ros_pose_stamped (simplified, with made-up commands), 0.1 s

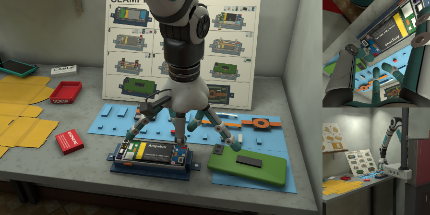R 553 -100 61, 0 0 -100, 97 23 0, 27, tips 0 -21 133, 112 -37 130, 13 17 133, -13 17 132, -112 -36 130. Base. Camera 81 -281 485, 74 37 -57, 42 -91 -4
pose: {position: {x: 0.5527, y: -0.0999, z: 0.0609}, orientation: {x: -0.619, y: -0.785, z: 0.001, w: 0.000}}
gripper: {position: 0.0266}
thumb: {thumb_x: 0.0000, thumb_y: -0.0212, thumb_z: 0.1329}
index: {index_x: 0.1120, index_y: -0.0366, index_z: 0.1296}
middle: {middle_x: 0.0127, middle_y: 0.0172, middle_z: 0.1325}
ring: {ring_x: -0.0127, ring_y: 0.0170, ring_z: 0.1324}
little: {little_x: -0.1116, little_y: -0.0364, little_z: 0.1304}
base: {forward: 0.0000, left: 0.0000, turn_left: 0.000}

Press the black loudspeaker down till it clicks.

pose: {position: {x: 0.5527, y: -0.1000, z: 0.0589}, orientation: {x: -0.619, y: -0.785, z: 0.001, w: 0.000}}
gripper: {position: 0.0414}
thumb: {thumb_x: 0.0000, thumb_y: -0.0300, thumb_z: 0.1329}
index: {index_x: 0.1126, index_y: -0.0364, index_z: 0.1290}
middle: {middle_x: 0.0178, middle_y: 0.0244, middle_z: 0.1325}
ring: {ring_x: -0.0178, ring_y: 0.0242, ring_z: 0.1324}
little: {little_x: -0.1133, little_y: -0.0367, little_z: 0.1285}
